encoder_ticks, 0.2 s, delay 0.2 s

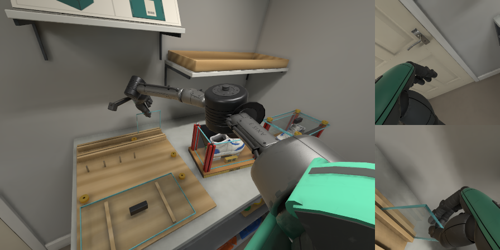R joints 101 33 -103 52 54 -62 34, 726 -379 128, -4 -47 -88, 98 -18 5, 0, tips 15 39 124, 23 54 126, 6 54 125, -10 40 63, -21 39 57. L joints 91 66 -38 116 79 -107 40, 445 286 370, 0 1 -100, -100 0 0, 96, tips 15 12 123, 21 -106 124, 4 -106 125, -13 -107 122, -28 -104 102. Torso joints 235. Base. Head -42 26. Camera 130 -61 489, 61 -60 -52, -66 -75 9
3197,2422,871,2638,2663,1340,2435,0,15,39,124,23,54,126,6,54,125,-10,40,63,-21,39,57,3080,2802,1618,3364,2950,836,2503,96,15,12,123,21,-106,124,4,-106,125,-13,-107,122,-28,-104,102,235,0,0,2048,1573,2342

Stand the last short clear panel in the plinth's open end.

3248,2449,871,2681,2688,1312,2401,0,16,51,120,22,48,124,5,49,123,-10,40,58,-21,40,53,3081,2803,1619,3365,2951,835,2504,96,15,12,123,21,-106,124,4,-106,125,-13,-107,122,-28,-104,102,235,0,0,2048,1574,2342
